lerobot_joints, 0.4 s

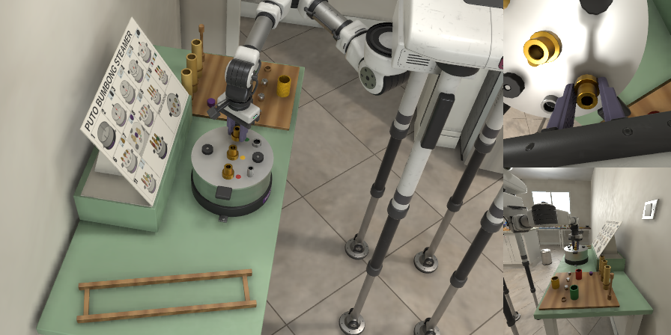R joints 47 98 -91 128 -84 84 19, 603 110 145, 0 0 -100, 88 -48 0, 30. Torso joints 630. Base. Camera 437 1314 1481, 6 -63 -77, -99 -16 5
{"j1.pos": 47.2, "j2.pos": 98.0, "j3.pos": -90.9, "j4.pos": 127.9, "j5.pos": -84.3, "j6.pos": 84.3, "j7.pos": 19.0, "grip.pos": 27, "t1.pos": 630.5, "forward.pos": 0.0, "left.pos": 0.0, "turn_left.pos": 0.0}

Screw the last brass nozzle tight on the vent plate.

{"j1.pos": 47.3, "j2.pos": 100.5, "j3.pos": -91.5, "j4.pos": 127.6, "j5.pos": -82.2, "j6.pos": 82.2, "j7.pos": 68.2, "grip.pos": 1, "t1.pos": 627.5, "forward.pos": 0.0, "left.pos": 0.2, "turn_left.pos": 0.0}
